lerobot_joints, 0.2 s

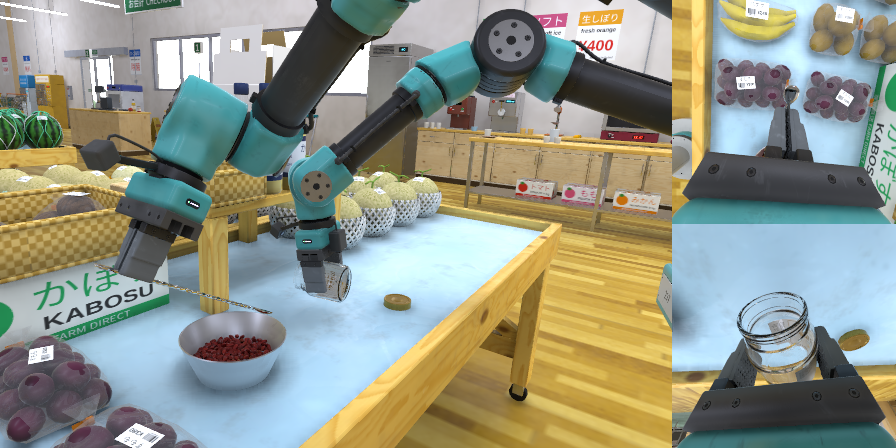R joints -17 71 69 -20 58 -149, 716 -27 84, -18 -2 -98, 3 -100 2, 69. L joints 1 52 84 -65 56 -61, 768 359 217, 12 48 -87, 97 -24 0, 3. Camera 367 709 403, 40 -88 -25, -91 -42 4
{"right_j1.pos": -16.7, "right_j2.pos": 71.3, "right_j3.pos": 69.5, "right_j4.pos": -20.3, "right_j5.pos": 57.5, "right_j6.pos": -149.2, "right_grip.pos": 73, "left_j1.pos": 1.0, "left_j2.pos": 52.5, "left_j3.pos": 84.4, "left_j4.pos": -65.1, "left_j5.pos": 55.8, "left_j6.pos": -60.7, "left_grip.pos": 3}

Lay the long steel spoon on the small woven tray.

{"right_j1.pos": -16.1, "right_j2.pos": 69.4, "right_j3.pos": 72.3, "right_j4.pos": -18.3, "right_j5.pos": 55.5, "right_j6.pos": -128.7, "right_grip.pos": 62, "left_j1.pos": 1.0, "left_j2.pos": 52.4, "left_j3.pos": 84.4, "left_j4.pos": -65.1, "left_j5.pos": 55.7, "left_j6.pos": -60.7, "left_grip.pos": 1}
